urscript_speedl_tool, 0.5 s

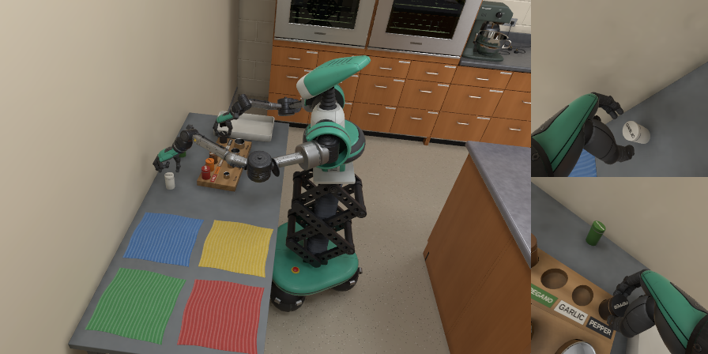R -145 1116 1737, 1 100 0, -98 1 19, 33, tips 16 22 124, 24 69 126, 7 70 125, -10 43 56, -22 42 51. L -354 1084 1382, 0 100 0, 100 0 -4, 58, tips 15 -10 125, 24 -84 125, 6 -83 125, -10 -40 66, -22 -39 59. Base. Camera 1190, 4 62 78, 100 -7 0

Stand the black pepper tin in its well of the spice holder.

speedl(in_tool([0.000, 0.000, 0.000, 0.00, 0.00, 0.00]), a=5) # right
rq_move(138) # right
set_thumb([-0.004, -0.051, 0.010]) # right
set_index([0.002, 0.035, 0.006]) # right
set_middle([0.001, 0.031, 0.006]) # right
set_ring([0.000, 0.000, 0.000]) # right
set_little([0.000, 0.000, 0.000]) # right
speedl(in_tool([0.000, 0.000, 0.000, 0.00, 0.00, 0.00]), a=5) # left
rq_move(100) # left
set_thumb([0.000, 0.000, 0.000]) # left
set_index([0.000, 0.000, 0.000]) # left
set_middle([0.000, 0.000, 0.000]) # left
set_ring([0.000, 0.000, 0.000]) # left
set_little([0.000, 0.000, 0.000]) # left
set_base([0.000, 0.000, 0.000])
